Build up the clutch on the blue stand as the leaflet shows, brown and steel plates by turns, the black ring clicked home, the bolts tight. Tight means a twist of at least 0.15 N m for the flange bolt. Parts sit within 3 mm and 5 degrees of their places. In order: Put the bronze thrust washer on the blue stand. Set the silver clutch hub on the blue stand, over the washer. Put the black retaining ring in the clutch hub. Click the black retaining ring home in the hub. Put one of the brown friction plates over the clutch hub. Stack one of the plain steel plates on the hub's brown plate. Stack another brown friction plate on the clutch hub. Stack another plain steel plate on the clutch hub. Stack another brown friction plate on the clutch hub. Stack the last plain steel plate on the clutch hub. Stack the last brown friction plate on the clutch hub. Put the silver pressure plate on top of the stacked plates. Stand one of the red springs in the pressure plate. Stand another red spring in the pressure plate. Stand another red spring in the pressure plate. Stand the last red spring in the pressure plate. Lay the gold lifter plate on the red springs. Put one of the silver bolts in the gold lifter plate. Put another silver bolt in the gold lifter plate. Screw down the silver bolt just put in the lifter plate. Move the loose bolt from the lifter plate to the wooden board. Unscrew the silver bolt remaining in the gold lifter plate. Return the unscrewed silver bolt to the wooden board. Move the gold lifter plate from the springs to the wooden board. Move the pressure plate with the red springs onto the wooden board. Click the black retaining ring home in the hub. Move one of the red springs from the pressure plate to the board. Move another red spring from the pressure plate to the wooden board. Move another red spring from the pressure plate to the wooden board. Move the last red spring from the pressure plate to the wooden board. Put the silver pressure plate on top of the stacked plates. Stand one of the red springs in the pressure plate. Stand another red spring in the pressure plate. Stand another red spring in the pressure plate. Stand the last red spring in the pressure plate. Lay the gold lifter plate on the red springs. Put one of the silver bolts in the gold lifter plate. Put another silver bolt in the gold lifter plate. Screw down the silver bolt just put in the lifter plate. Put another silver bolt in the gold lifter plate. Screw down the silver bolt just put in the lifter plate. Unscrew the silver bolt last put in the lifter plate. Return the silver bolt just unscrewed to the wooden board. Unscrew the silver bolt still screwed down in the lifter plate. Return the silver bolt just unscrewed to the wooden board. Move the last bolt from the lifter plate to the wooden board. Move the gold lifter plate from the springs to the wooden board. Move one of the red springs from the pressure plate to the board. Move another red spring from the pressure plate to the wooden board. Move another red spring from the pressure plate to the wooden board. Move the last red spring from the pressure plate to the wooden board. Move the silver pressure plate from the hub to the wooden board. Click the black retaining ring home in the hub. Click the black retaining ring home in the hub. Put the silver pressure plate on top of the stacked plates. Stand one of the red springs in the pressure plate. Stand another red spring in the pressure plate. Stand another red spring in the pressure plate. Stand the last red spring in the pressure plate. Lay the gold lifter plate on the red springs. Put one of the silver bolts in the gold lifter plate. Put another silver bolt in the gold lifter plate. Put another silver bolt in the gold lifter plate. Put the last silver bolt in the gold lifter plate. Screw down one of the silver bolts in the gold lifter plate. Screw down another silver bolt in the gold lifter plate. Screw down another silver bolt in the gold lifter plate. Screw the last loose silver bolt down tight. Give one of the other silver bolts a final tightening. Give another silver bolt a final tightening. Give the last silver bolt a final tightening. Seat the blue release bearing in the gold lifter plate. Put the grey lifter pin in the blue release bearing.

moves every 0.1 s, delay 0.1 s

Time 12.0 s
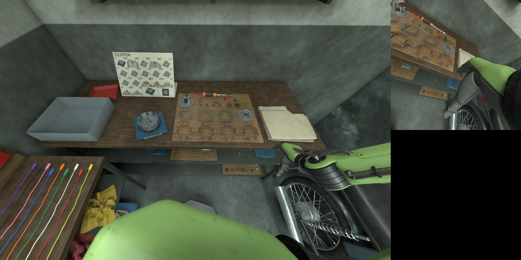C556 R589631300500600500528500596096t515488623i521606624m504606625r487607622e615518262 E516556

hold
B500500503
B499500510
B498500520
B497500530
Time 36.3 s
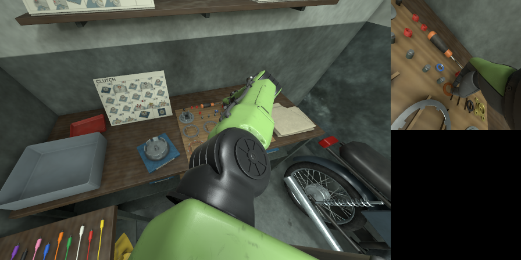C552 R560664421517598507468499595000t515539625i516557626m507544574r490540566e559565343 E434552

R500493501495497501500t500505498i501495498
R500493501496497501500t501510497i502491497m500500497r500500498
R500495500497498501500t501507498i501495498r500500497
R500496500498498501500m500500497
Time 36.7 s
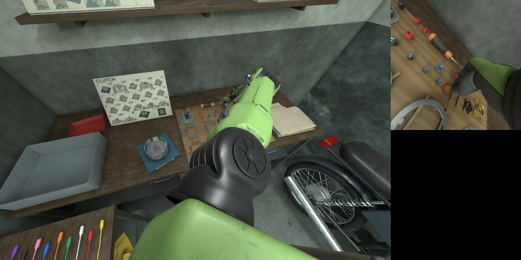C552 R560661421516599502465504594000t515542624i517553626m507544574r490540565e557564344 E434552

Rt500505498m500500497r500500497
R500499500m500500497r500501498
hold
hold
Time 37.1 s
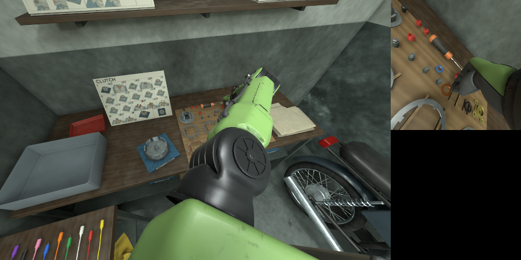C552 R560660421515599501463505593000t515542624i517553626m507544569r490541561e557564344 E434552

hold
Rt500500499i500501501
Rt499484503i498519503m500500501
Rt499468503i498539501m500500503r500499502
Rt501456501i499542498m500500505r500499504
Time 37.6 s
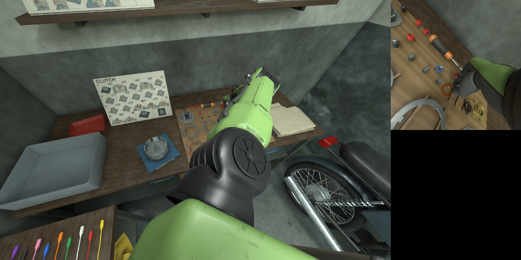C552 R560660421515599501463505593003t514535626i516563628m507544569r490541561e557564344 E434552

Rt502466498i500531497m500500505r500499505
Rt501473495i501520495
Rt500486497i500512497
hold
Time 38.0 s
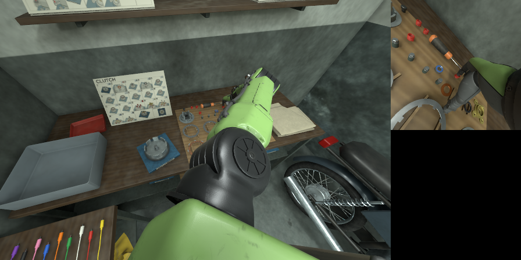C552 R560660421515599501463505593065t515493624i515601625m507544574r490540566e557564344 E434552

hold
R500498500499501503500t500512502i500486502
R501496500498502506500t500516501i500482498
R502494500497503508500i500484496
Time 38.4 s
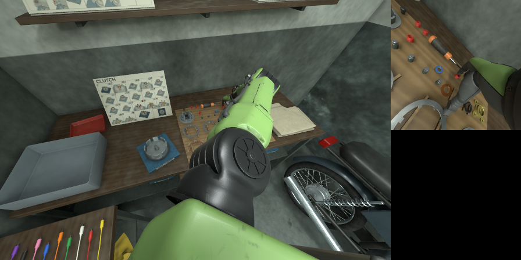C552 R560660421512599499464505593062t515493624i515598625m507544574r490540566e557564344 E434552

R502494500497503508500t500507500i500488486
R501494500498503507500i501490485
R500496500498502505500i500497493
R500497500499502503500t500499497i500497495
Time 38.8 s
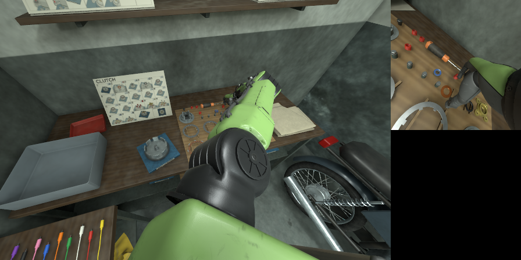C552 R560657421501600496468505594041t515505625i516579610m507544574r490540566e559566343 E434552

R500498499499501502500t500505493
Rt501511485
Rt501511489i500501500
Rt500503500i501497499m500500498r500500498
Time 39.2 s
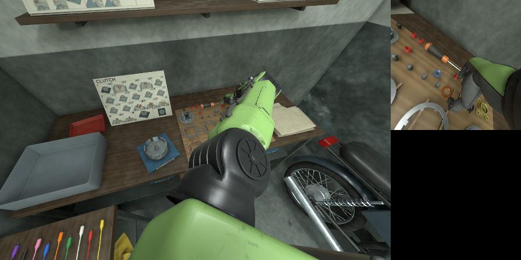C552 R560657421499600494469505595032t516513615i516577608m507544574r490540566e559566343 E434552

Rt499498499i500500499m499500500r499500500
R500500500t499498498
R500503500t499503495i500499499m500500499r500500499e500504500
R500510500t500502494i500501501m500500501r501500500e500511500
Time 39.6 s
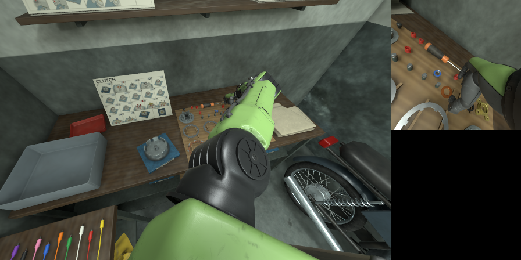C552 R560657421499600494469505595032t515513612i516577607m506544574r489540566e559566343 E434552

R500518500t500501500i500499501m501500500e500518500
R500521500t500498500i500501501m500500501r500500501e500521500
R500518501t500500499e500519500
R500511500t501501497i500501500e500512500
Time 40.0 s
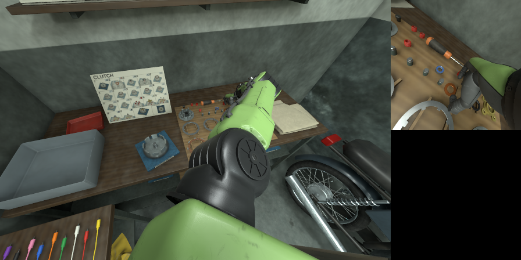C552 R560657421499600494469505595030t515515610i516576608m506544574r490540566e559565343 E434552

Rt501502497
hold
hold
hold
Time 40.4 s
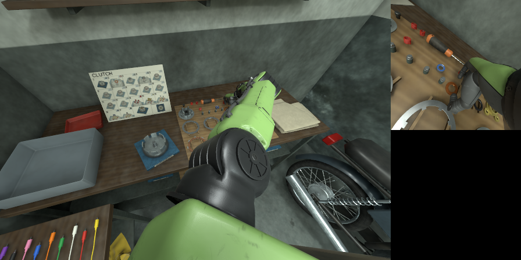C552 R560657421499600494468505595029t516517607i516577608m506544574r490540566e559566343 E434552

hold
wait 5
R500500502500504501500t501509499i501492500
R500500503501507501500t501513499i501488500
R500501504501510502500i501488500
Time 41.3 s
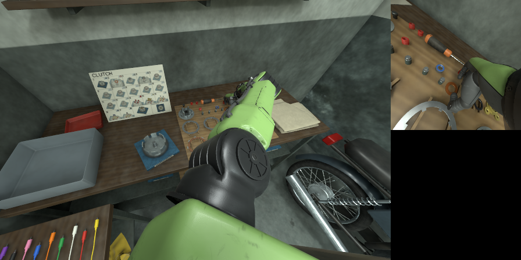C552 R560657421498600495472504596023t517521607i517573608m506544574r490540566e559566343 E434552

R500501505501513502500i501495500
R500501505502513502500t500503500i500495500
R500501504502511502500t500502500i500497500
R500500503501508502500t499495500i500497499
